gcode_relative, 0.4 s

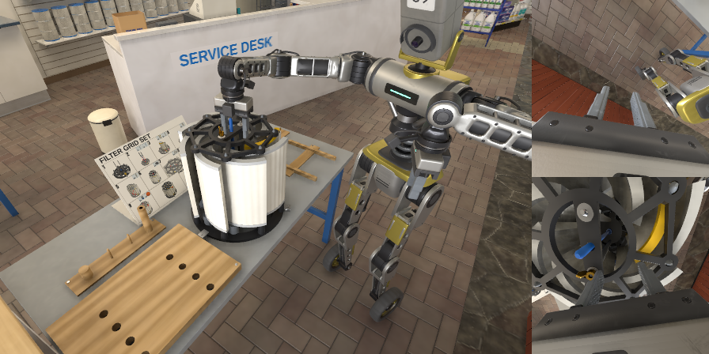R 553 -265 371, 0 0 -100, -57 82 0, 60. L 337 242 392, 0 0 -100, -77 -64 0, 39. Base. Camera 945 510 887, -42 -65 -63, -83 55 0

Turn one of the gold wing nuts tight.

T1 G91 G1 X26.7 Y-15.4 Z0.1 A0.0 B0.0 C0.0 S59.9
